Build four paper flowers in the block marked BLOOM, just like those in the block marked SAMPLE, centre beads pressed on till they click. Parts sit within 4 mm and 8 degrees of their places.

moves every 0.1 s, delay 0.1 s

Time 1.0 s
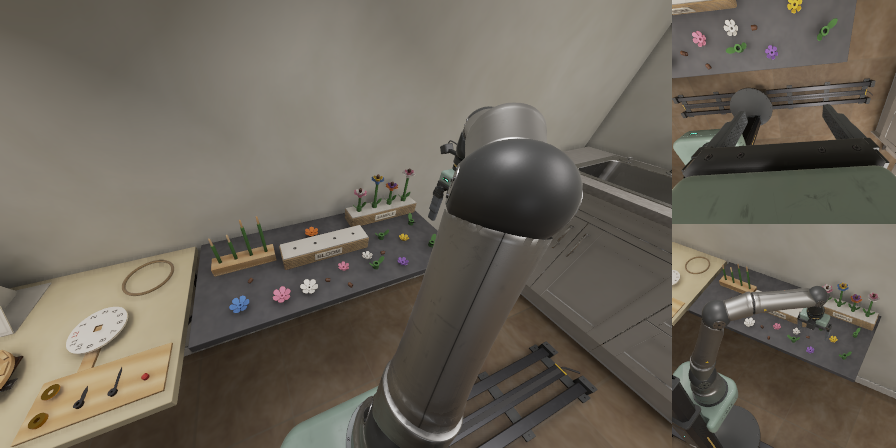C540 R578594376500600500594500535110e538528295

hold
B500496500
B500486500
B500472500
B500459500
B500449501
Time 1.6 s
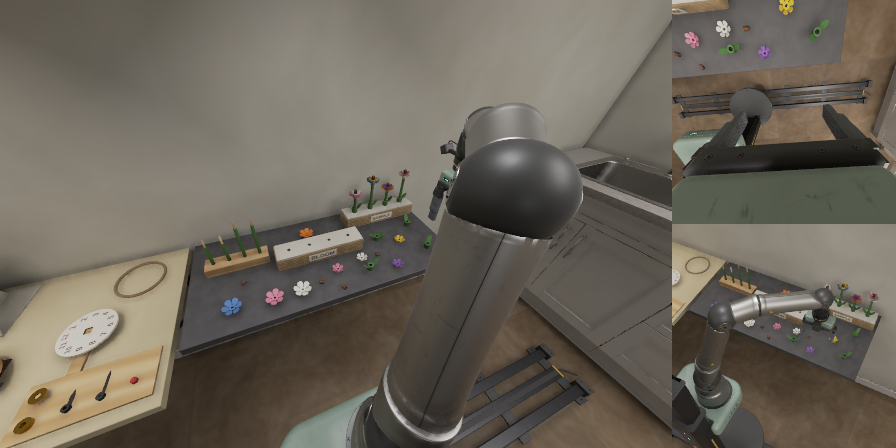C540 R578594376500600500594500535110e536528294

B500443501
B500441500
B500441500
B500445501
B500452501
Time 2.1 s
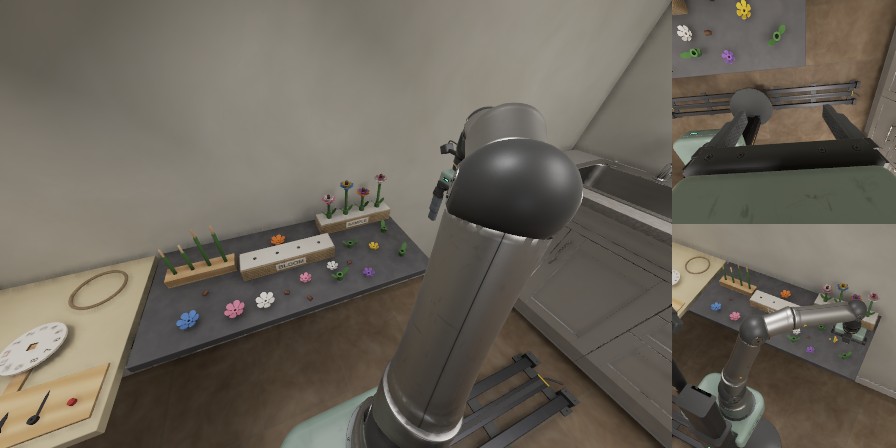C540 R578594376500600500594500535110e535528294

B500463500
B500476500
B500489500
hold
hold
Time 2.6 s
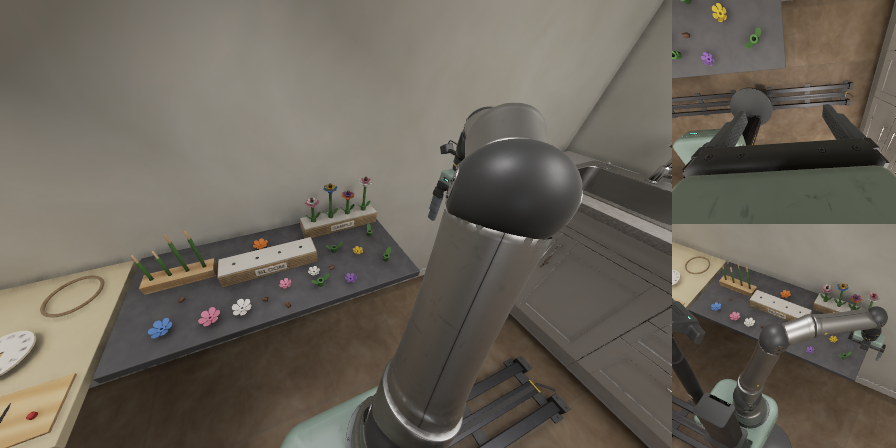C540 R578594376500600500594500535110e538528295

hold
hold
hold
R494506504500503500500
R488513510500506500492
R481524515500510500500
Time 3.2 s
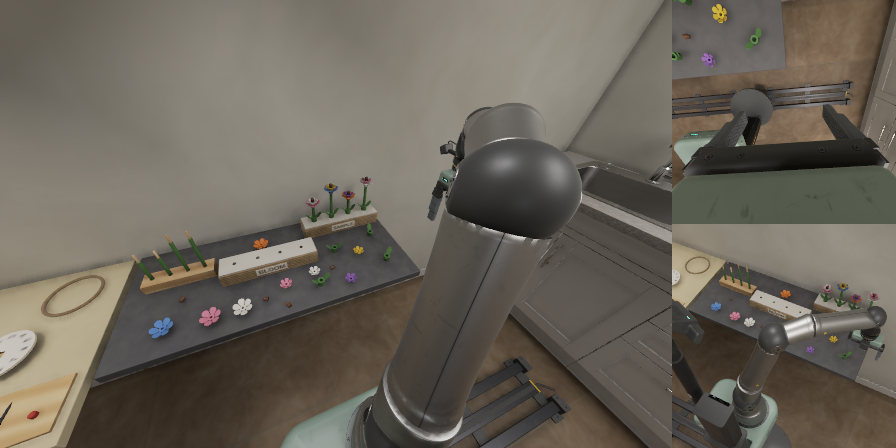C540 R577595377500600500594500533110e538528296

R477534518500515500479
R475541519500519500500
R475543520500521500477
R475542519500522500500
R475542519501523500487
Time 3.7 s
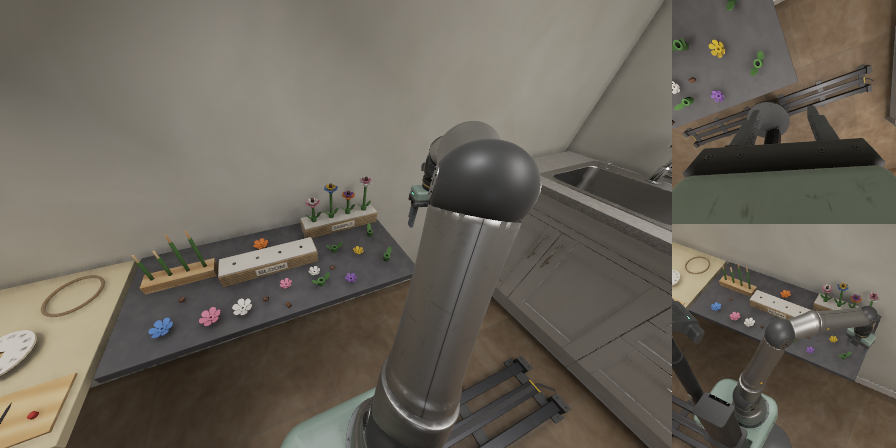C540 R565614386500600500600500504057e537531304

R476544519501523500500
R476545518500521500500
R478543518500518500500
R481538515501515500500
R487529510501511500500
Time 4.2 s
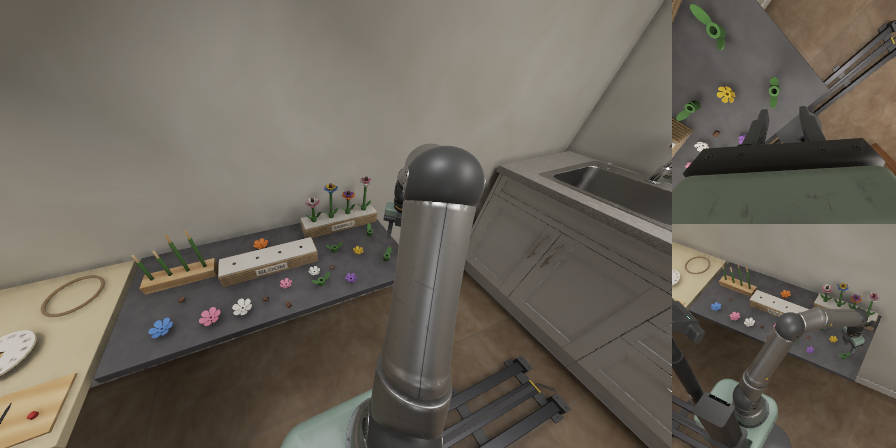C540 R552638397500600499593500464044e533539318

R492520506500506500500
R497510503
hold
hold
hold
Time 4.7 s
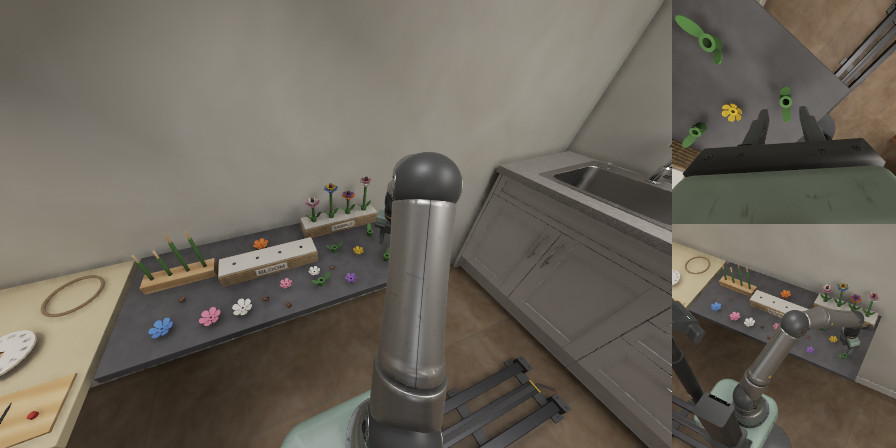C540 R548648400500600500589500454044e532543324

hold
R500512499500501500500
R501525497500502500500
R501533497500502500500
R501532498501502500500
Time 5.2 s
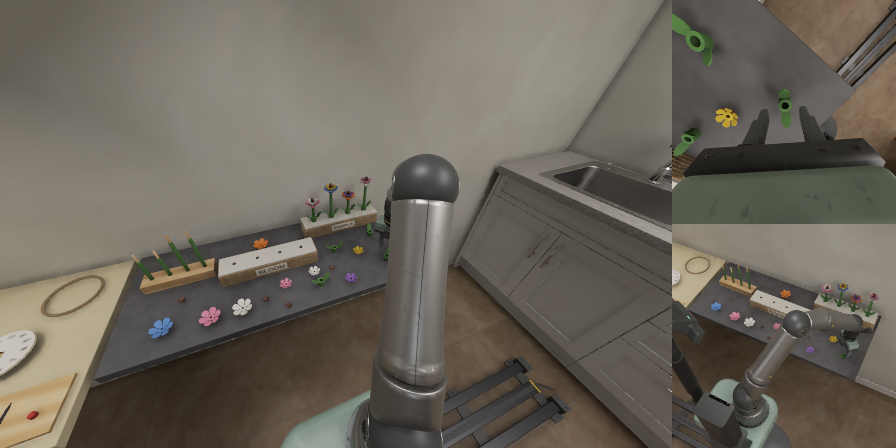C540 R548655399500600500588500452044e532544326

R501526499
R500517499
R500508500
hold
R500500500
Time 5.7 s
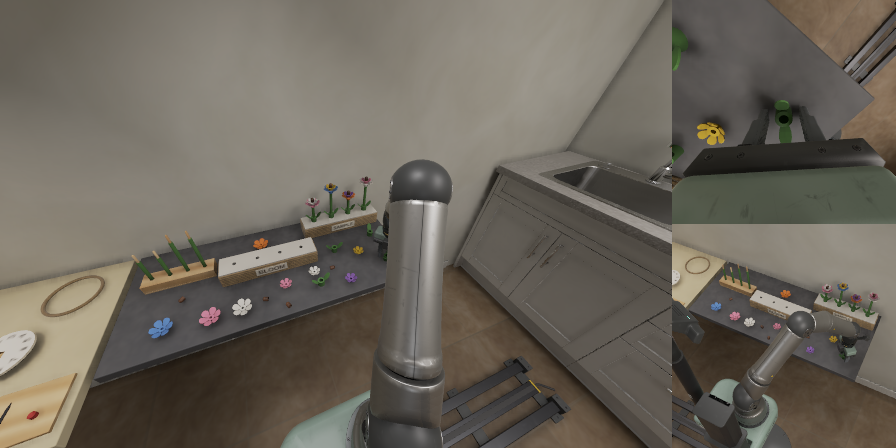C540 R548665399500600500587500451044e533548331

R500500500500500500472
hold
hold
hold
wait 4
R495492500500501500504
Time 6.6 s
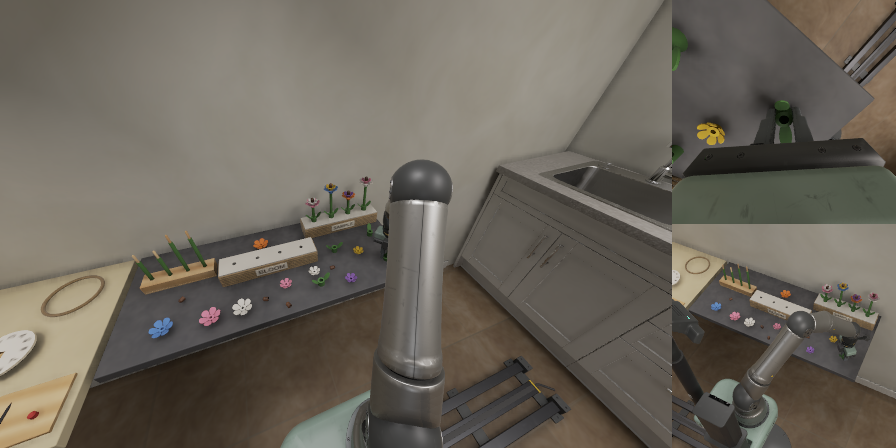C540 R548665399500600500587500451023e533548331

R488484500500502500500
R472479500500505500500
R457476501500509500500
R447474501500512500500
R443473501500514500500
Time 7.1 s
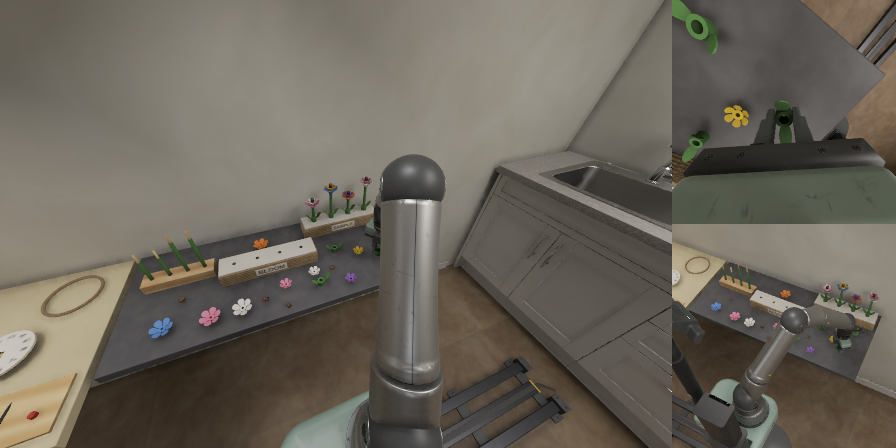C540 R536656399500600501583500444023e526544326

R441474501499516500500
R439475501499517500500
R440476501500517500500
R440476501500517501500
R439478501500517501500
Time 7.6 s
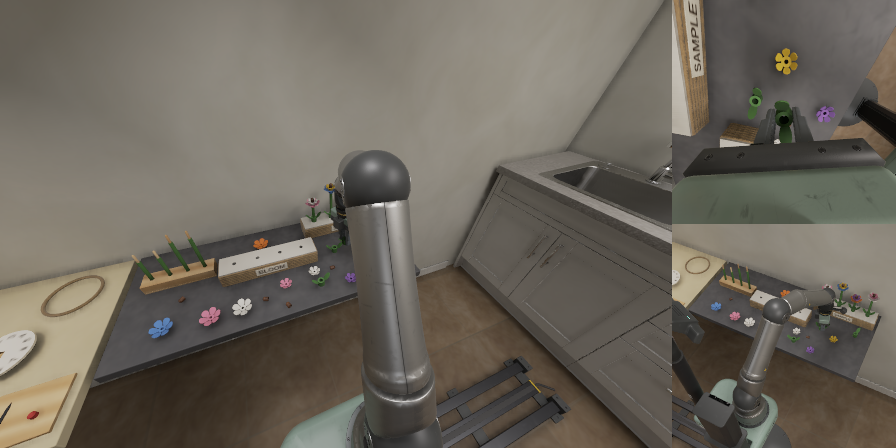C540 R504642400501600500562500422023e510540320

R439479501500516500500
R442481501500514500500
R447484501500511500500
R460491501500507500500
R474497500500504500500e493505503
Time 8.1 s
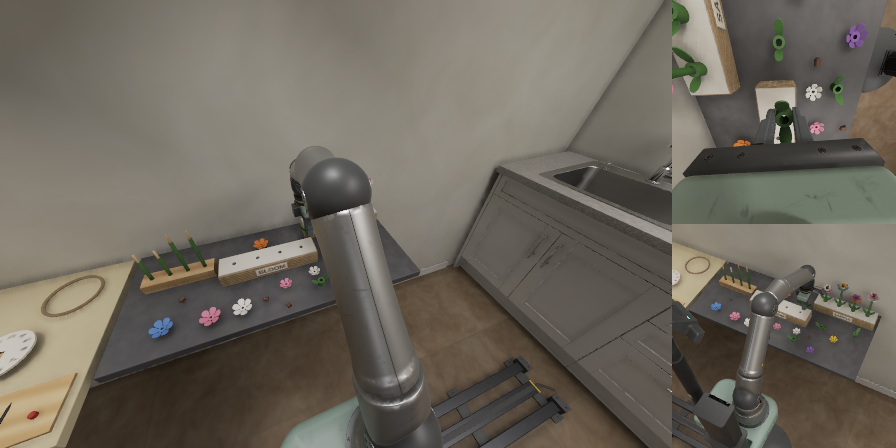C540 R472631400500600500538500408023e497543319

R488500500500502501500e499502502
hold
hold
hold
hold
R501510501
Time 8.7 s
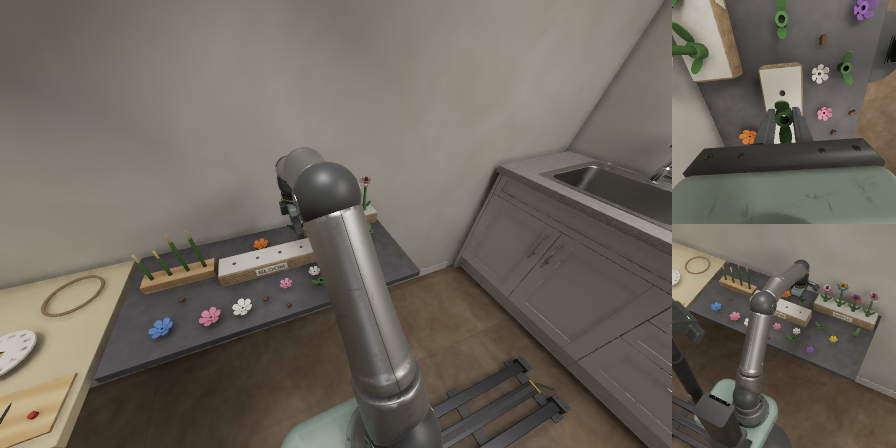C540 R464630400500600500535500406023e495544319

R501521502
R501529503500501500500
R502531503
R502530502
R500525501
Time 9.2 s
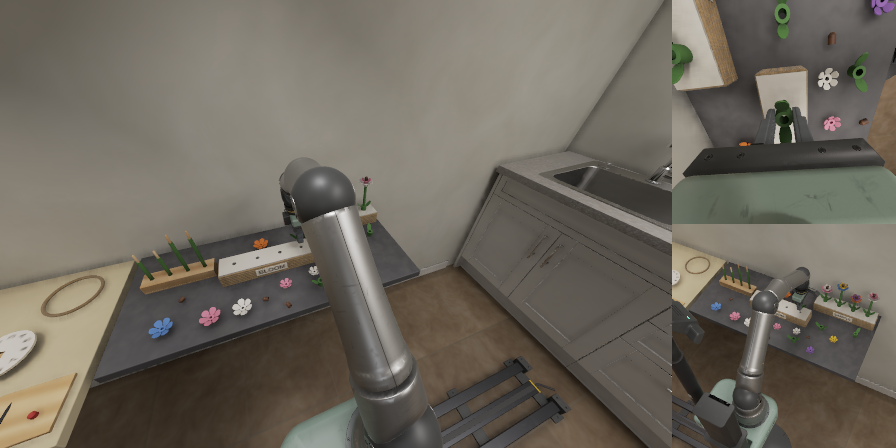C540 R465643401500600500534500406023e493548323

R499518500
R500511500
R500506499
R500502500500500500517
hold
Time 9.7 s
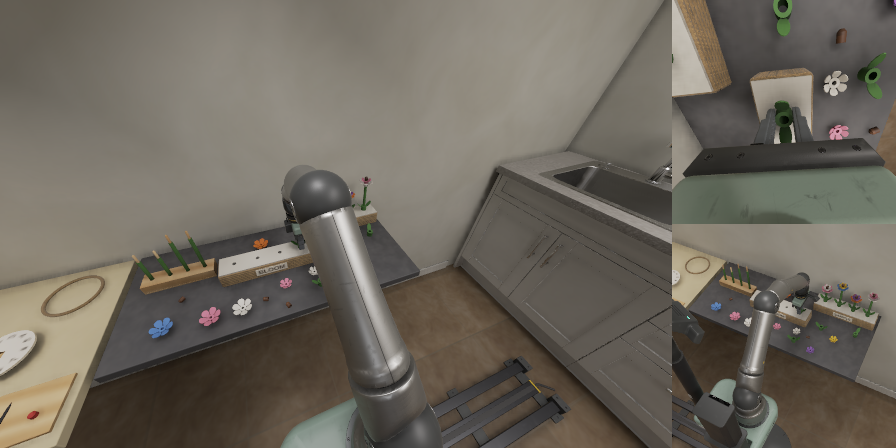C540 R465650402500600500534500406023e492550326

hold
hold
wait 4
R499500499
hold
hold
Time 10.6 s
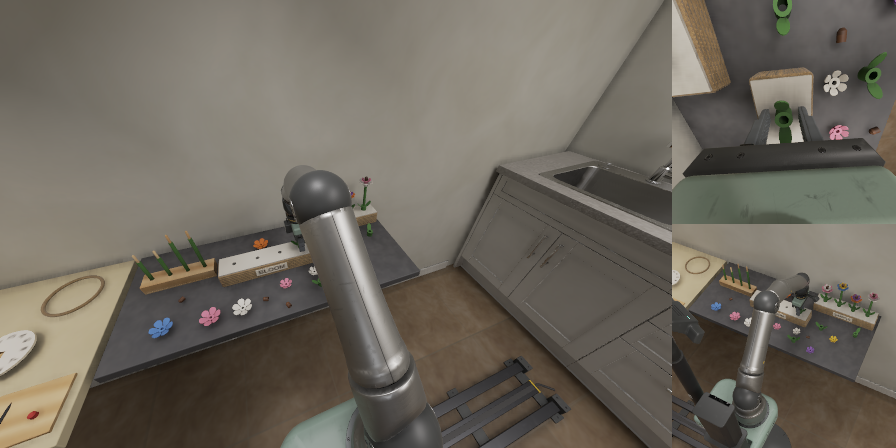C540 R465651401500600500534500406040e492550326

hold
R500487500
R501474501
R504469502500498500500
R510472505500495500500
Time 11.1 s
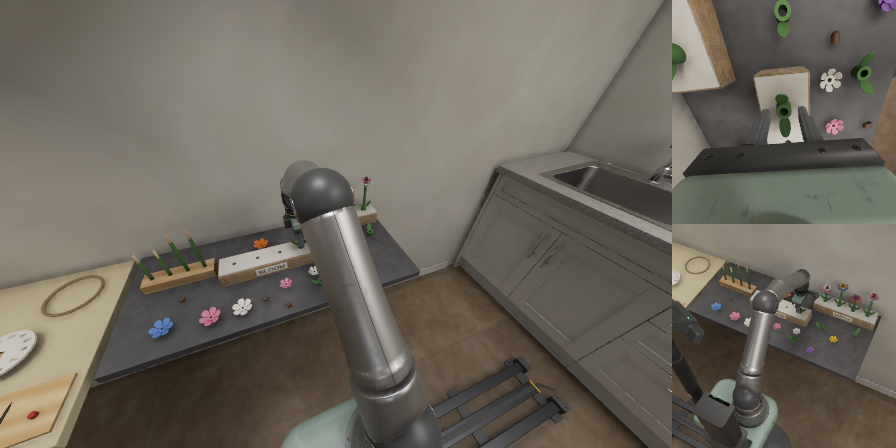C540 R465643402500600500534500406040e493548324

R525480512500490500500
R539488520500484500500
R549497525500479500500
R551502526500476500503
R551506526500474500500
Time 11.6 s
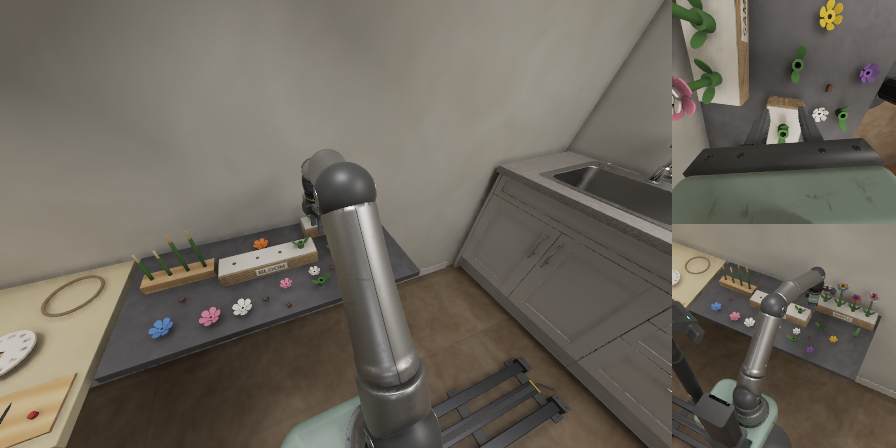C540 R484636411500600500559501419040e502547326

R550508526500473500500
R550510526500473499500
R550512525500473499500
R550513525500473500500
R550514525500475500500
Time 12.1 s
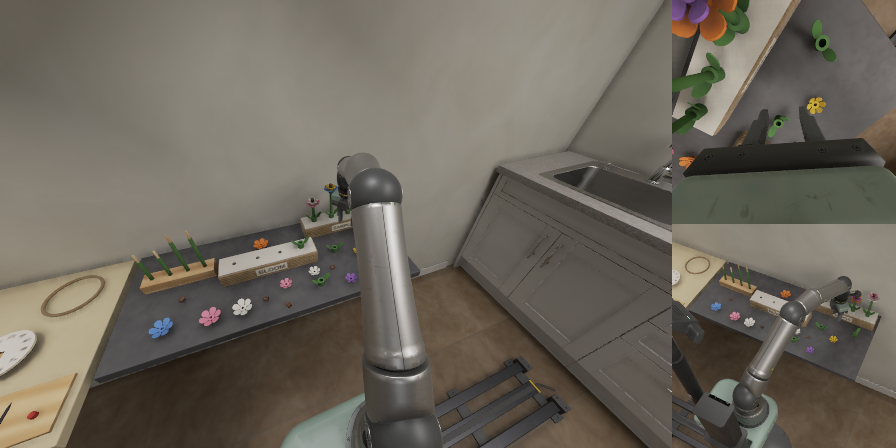C540 R512641425500600500591500459043e516555337

R547516524500478500500
R542516521501482500500
R531515516501488500500
R519512510500493500500
R509507505
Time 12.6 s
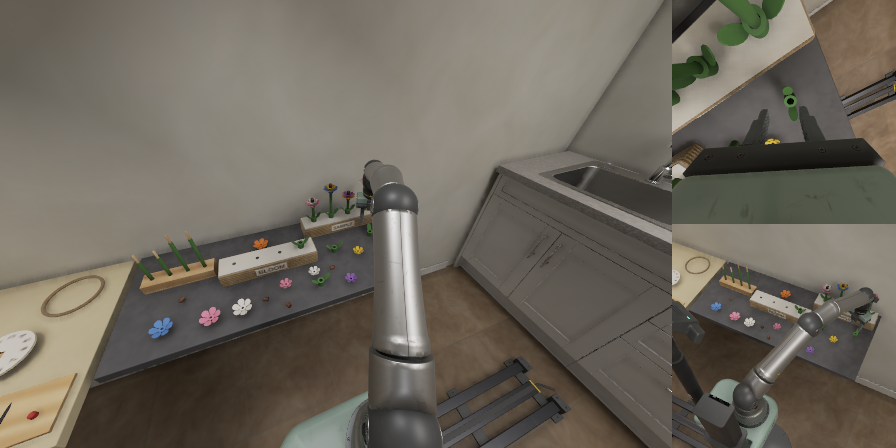C540 R534649436500600500600500492043e529568348

R503502501
hold
hold
hold
R500511498500495500500
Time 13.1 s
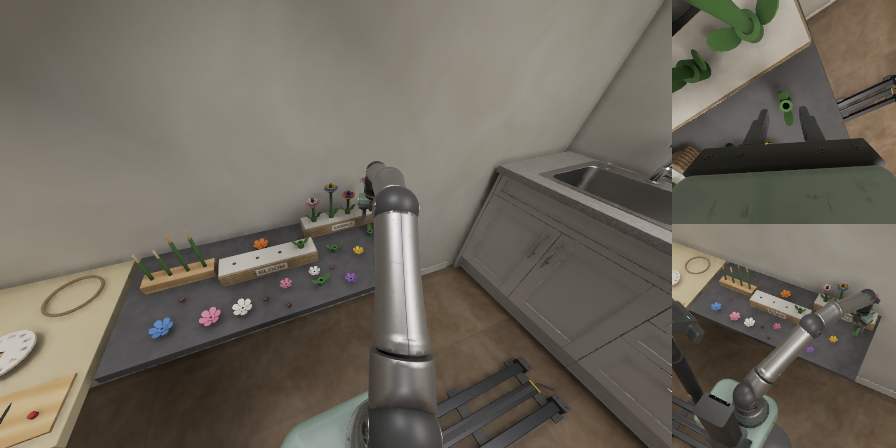C540 R535650437500600500600500493043e530570349

R501523496500491500500
R501528495500491500500
R501526496501493500500
R501521498
R501515499500499500500
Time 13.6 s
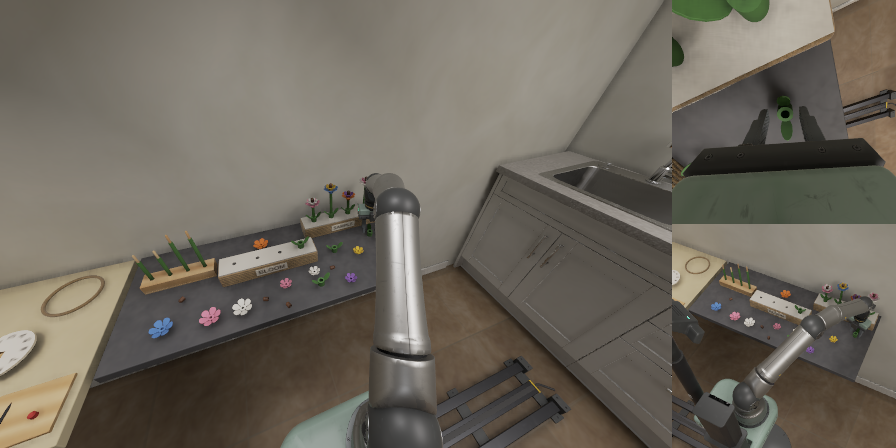C540 R535662435500600500600500506043e531572350

R500508500
hold
hold
R500500500500500500473
hold
hold
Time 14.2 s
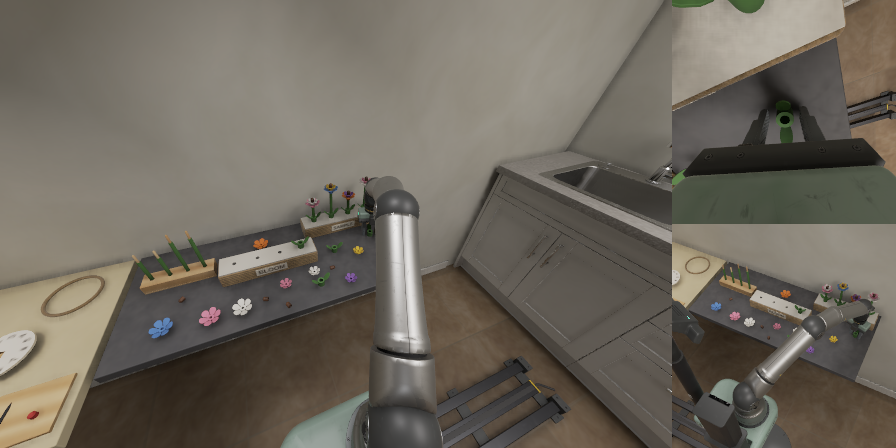C540 R535665435500600500600500507043e531573350

hold
hold
hold
R497493498500501500504
R491485496500503500500
R479478490500507500500
